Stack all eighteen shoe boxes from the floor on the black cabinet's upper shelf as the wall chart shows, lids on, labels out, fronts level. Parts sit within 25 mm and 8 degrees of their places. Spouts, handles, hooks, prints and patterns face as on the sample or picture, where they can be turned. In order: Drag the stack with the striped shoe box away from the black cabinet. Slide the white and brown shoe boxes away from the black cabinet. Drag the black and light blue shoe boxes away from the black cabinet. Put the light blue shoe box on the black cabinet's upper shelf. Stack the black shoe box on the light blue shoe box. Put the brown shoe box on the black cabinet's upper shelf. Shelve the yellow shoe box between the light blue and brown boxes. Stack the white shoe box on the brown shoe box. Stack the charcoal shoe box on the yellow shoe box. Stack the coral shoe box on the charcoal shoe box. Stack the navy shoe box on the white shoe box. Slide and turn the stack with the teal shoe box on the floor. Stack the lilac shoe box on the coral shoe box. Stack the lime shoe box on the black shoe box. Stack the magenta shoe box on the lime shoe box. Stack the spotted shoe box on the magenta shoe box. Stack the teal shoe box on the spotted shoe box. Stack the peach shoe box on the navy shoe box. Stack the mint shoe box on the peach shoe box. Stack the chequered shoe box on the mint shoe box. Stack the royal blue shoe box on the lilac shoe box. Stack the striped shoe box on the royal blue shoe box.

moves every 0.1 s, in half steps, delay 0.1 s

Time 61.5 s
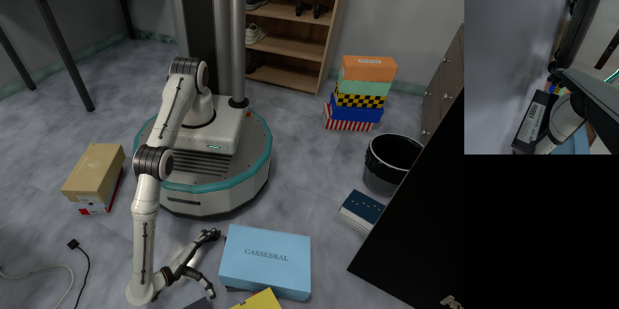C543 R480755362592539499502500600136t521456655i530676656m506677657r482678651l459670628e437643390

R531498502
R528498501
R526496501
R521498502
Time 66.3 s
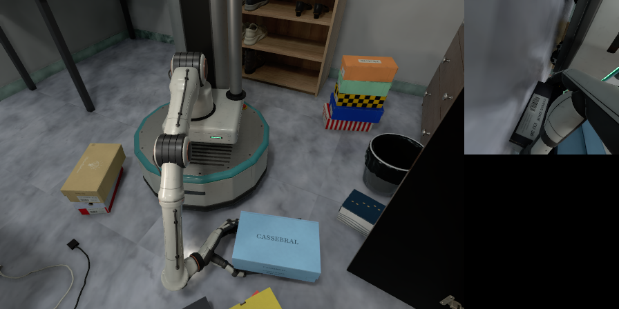C543 R502755377592539505495500600136t523473668i529659670m505662670r482663663l460652643e451640399

B495498505
Rt499524506i500482506m500491502r501496502 B496499504
hold
hold
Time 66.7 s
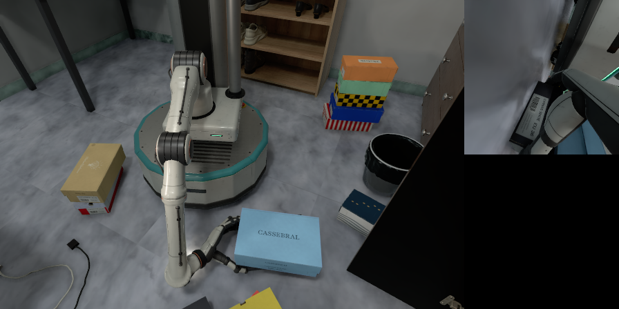C543 R503755380592539506493500600136t523473668i529659670m505662670r482662663l460652643e452640401

B499500501
Rr500495502 B498499502
B496499503
B495498504
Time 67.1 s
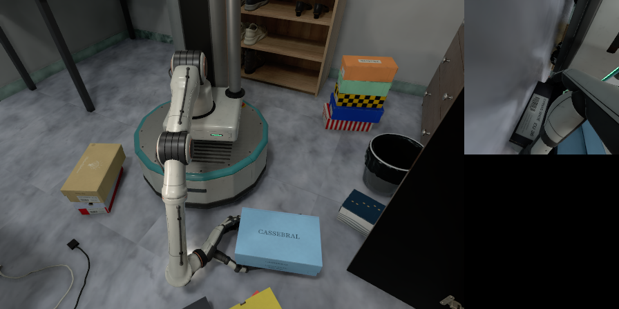C543 R504755381592539507493500600136t523473668i529659670m505662670r482662664l460652643e452640402

B494498506
B493497507
B492497507
B492497508
